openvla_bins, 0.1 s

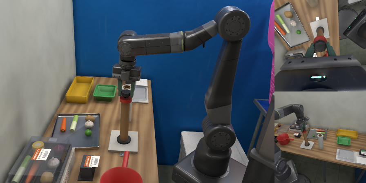R -47 8 1088, -6 89 45, 98 13 -12, 40. Base. Camera 762, 6 -89 -45

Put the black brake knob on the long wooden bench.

128 127 128 131 88 107 70 128 128 128
